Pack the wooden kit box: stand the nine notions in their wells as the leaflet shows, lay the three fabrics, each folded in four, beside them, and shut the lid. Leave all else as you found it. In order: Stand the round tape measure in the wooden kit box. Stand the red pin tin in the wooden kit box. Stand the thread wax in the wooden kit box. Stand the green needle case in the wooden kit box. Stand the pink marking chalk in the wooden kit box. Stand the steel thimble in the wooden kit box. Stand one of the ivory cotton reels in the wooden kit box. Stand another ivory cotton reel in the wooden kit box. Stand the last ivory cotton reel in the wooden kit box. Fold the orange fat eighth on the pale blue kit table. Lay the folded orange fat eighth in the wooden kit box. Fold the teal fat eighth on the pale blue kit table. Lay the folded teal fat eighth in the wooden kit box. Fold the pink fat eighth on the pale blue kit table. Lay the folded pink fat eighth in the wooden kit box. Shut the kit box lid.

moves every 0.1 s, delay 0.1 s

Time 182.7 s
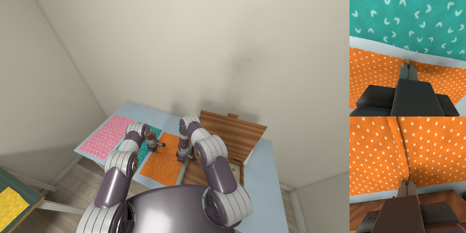C546 R513730348499600500537500593006e518605336 L458731365500600499537500593002e455613332

hold
R501504499499500500490
hold
hold
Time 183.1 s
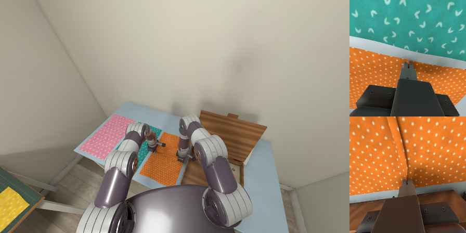C546 R513730348499600500536500593002e518605336 L458731365500600499537500593002e455613332

hold
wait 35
R500495497 L500495497
R499486495 L499485496
R498473494 L498472494
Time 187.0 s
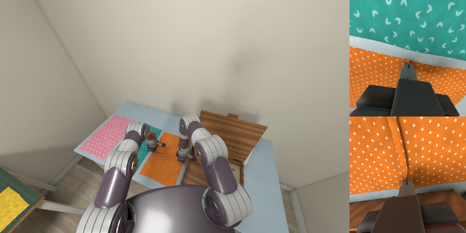C546 R513726346499600500537501593002e518602334 L457727363500600500537500593002e455610330

R497464492 L498463491
R497461491 L498460490
R496460491 L497460490
R495462489 L496462488
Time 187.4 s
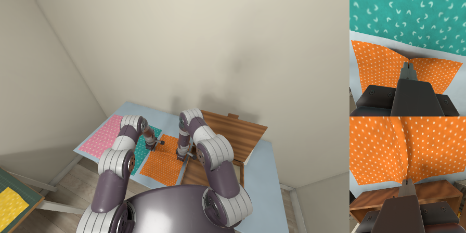C546 R512712344499600500537500593002e517587331 L456713361500600500537500593002e454594329

R494463486 L495463486
R493465482 L493465482
R492466479 L491467478
R490469475 L490469474
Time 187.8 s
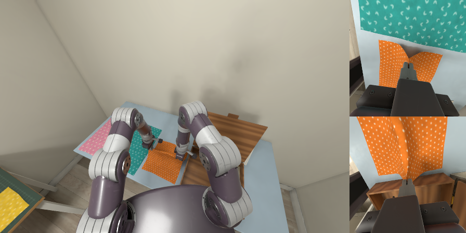C546 R509698336499600500537500593002e516573322 L454699354500600500537500593002e452579323

R489472473 L490471472
R488474471 L489474470
R488475471 L488476470
R489475470 L488476470
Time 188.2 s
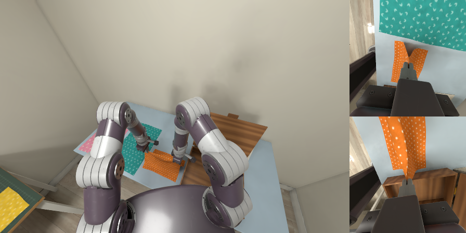C546 R504686324499600500537500593002e513562312 L449687341500600500537500593002e449567315

R489475470500500499500 L488476469
R489478472 L489478471
R490480475 L491480474
R492484480 L493484480
